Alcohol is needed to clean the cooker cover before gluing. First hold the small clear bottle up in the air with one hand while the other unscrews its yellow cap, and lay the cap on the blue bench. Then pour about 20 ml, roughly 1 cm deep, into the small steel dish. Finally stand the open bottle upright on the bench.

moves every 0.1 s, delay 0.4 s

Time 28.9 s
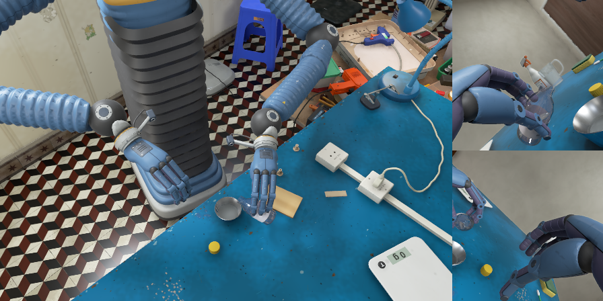C552 R473691369540585466563448442061t515504644i523579642m506579642r490580637e315641414 L522711371491569428499572570040t515483645i524427643m506429643r490435637e587698533

hold
hold
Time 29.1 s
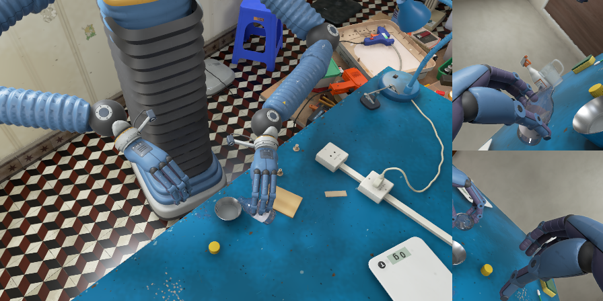C552 R473691369540585466563448442061t515504644i523579642m506579642r490580637e315641414 L522711371492569429499572570040t515483645i524427643m506429643r490435637e587697533

hold
hold
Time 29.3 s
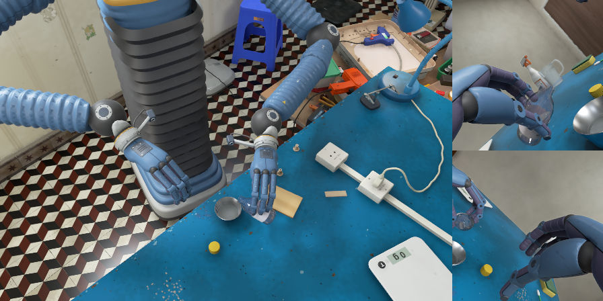C552 R473691369540585466563448442061t515504644i523579642m506579642r490580637e315641414 L523711371492569429499572570040t515483645i524427643m506429643r490435637e587697533

hold
hold
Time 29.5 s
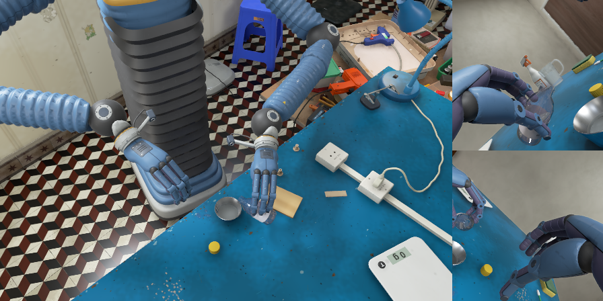C552 R473691369540585466563448442061t515504644i523579642m506579642r490580637e315641414 L523711371492569429499572570040t515483645i524427643m506429643r490435637e587697533

L499498502499498496500
L498499503499497492500
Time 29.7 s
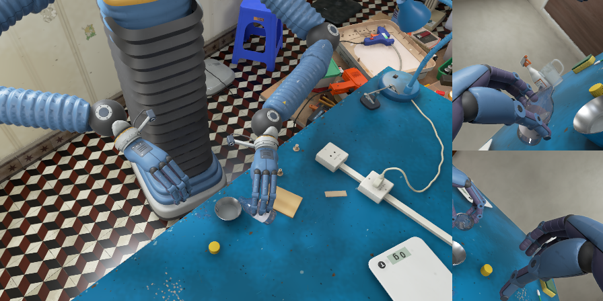C552 R473691369540585466563448442061t515504644i523579642m506579642r490580637e315641414 L523711371492569429499572570040t515483645i524427643m506429643r490435637e587697533

L497502503498498490500
L497503503497500489500
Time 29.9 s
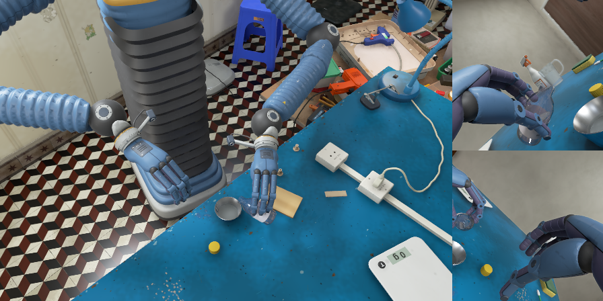C552 R473691369540585466563448442061t515504644i523579642m506579642r490580637e315641414 L523711371492569429499572570040t515483645i524427643m506429643r490435637e587697533

L497506503496500487500
L498507502495500485500
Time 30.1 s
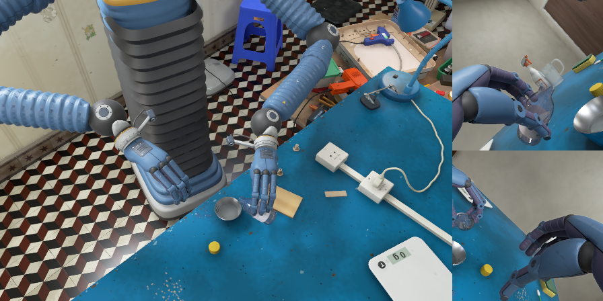C552 R473691369540585466563448442061t515504644i523579642m506579642r490580637e315641414 L522711371496569428500572569040t515483645i524427643m506429643r490435637e586698532

L499507501495500484500
L499505502495500484500
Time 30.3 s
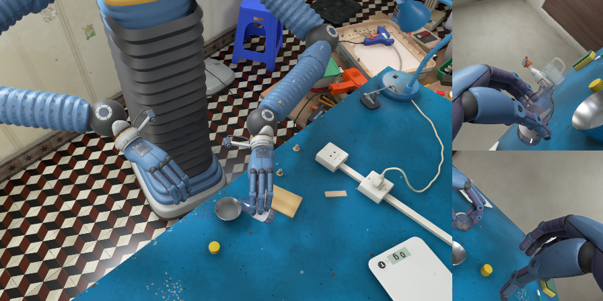C552 R473691369540585466563448442061t515504644i523579642m506579642r490580637e315641414 L522712371503568427507573568040t515483645i524427643m506429643r490435637e585699532

L498501502496500486500
L498498502497500489500
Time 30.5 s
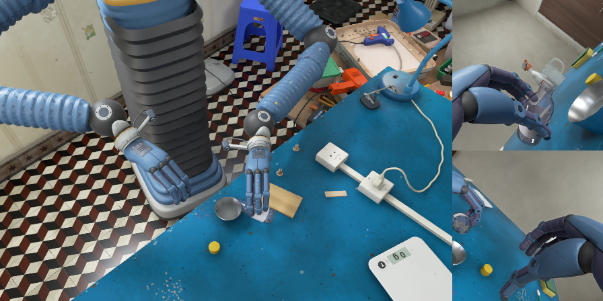C552 R473691369540585466563448442061t515504644i523579642m506579642r490580637e315641414 L522714371509565425513574566040t515483645i524427643m506429643r490435637e584701533

L499496502497500491500e499498496
L499497502497500492500
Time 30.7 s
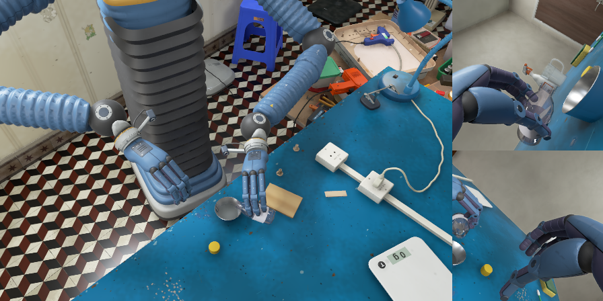C552 R473691369540585466563448442061t515504644i523579642m506579642r490580637e315641414 L522715371518560422525574563040t515483645i524427643m506429643r490435637e583703533

L500497501498500495500
hold
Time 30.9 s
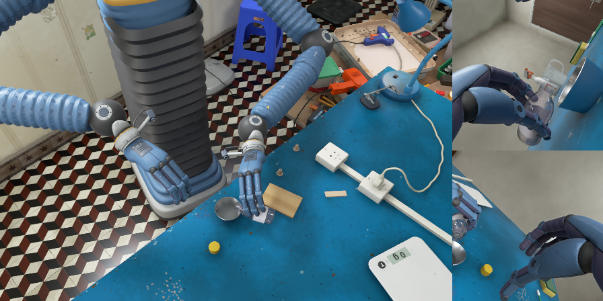C552 R473691369540585466563448442061t515504644i523579642m506579642r490580637e315641414 L522715371523556421531573561040t515483645i524427643m506429643r490435637e583703532

L501499501501500503500
L502499501502500507500
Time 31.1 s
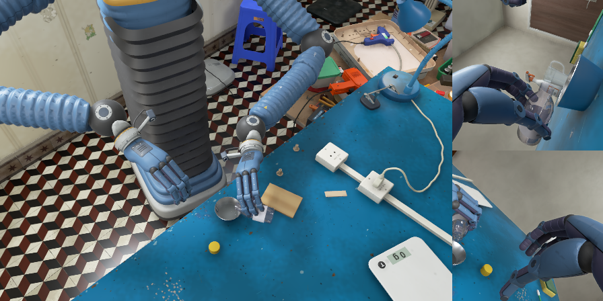C552 R473691369540585466563448442061t515504644i523579642m506579642r490580637e315641414 L522715371526554420535572560040t515483645i524427643m506429643r490435637e583702532

L503499501504500512500
L503498501504500515500
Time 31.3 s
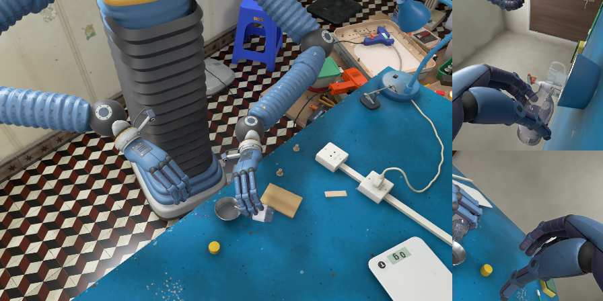C552 R473691369540585466563448442061t515504644i523579642m506579642r490580637e315641414 L522715371527552419537572559040t515483645i524427643m506429643r490435637e583703532

L503494501504500516500
L502491501505500517500
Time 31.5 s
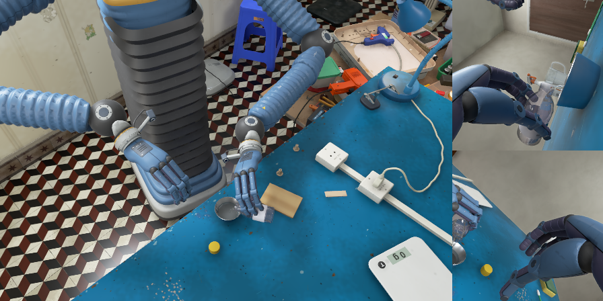C552 R473691369540585466563448442061t515504644i523579642m506579642r490580637e315641414 L522715371526554420534572560040t515483645i524427643m506429643r490435637e583703532

L503487501505500517500e505489497
L503488501505500516500e505489497
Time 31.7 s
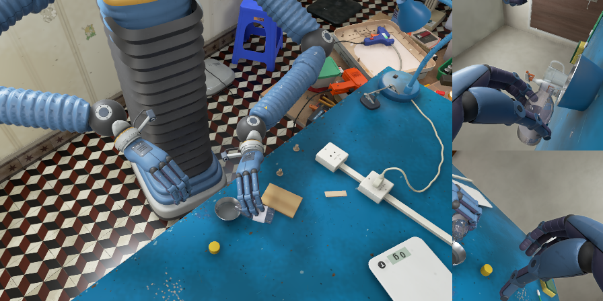C552 R473691369540585466563448442061t515504644i523579642m506579642r490580637e315641414 L522715371519560422525574562040t515483645i524427643m506429643r490435637e583703533

L504490500504500514500e503493498
L504493500503500511500e502496498
